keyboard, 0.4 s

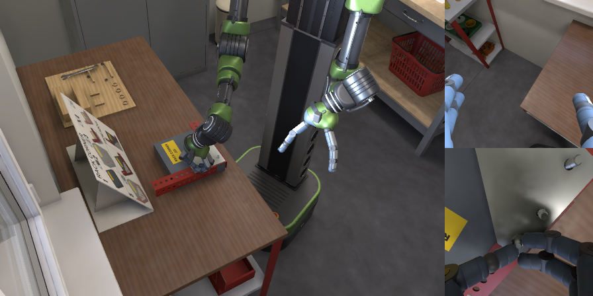R -41 1164 947, 1 100 -1, 95 -1 -32, 0, tips 0 -9 129, 12 12 131, -12 5 129. L 271 861 753, -27 77 -59, -85 11 52, 126, tips 0 75 145, 12 -74 147, -12 -74 147. Base. Camera 1229, 3 74 67, 100 -4 0

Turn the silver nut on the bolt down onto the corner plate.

R> a3 w4 i1 e48 x1 thumb 0 1 -1 index 0 -1 -1 middle 0 -1 -1
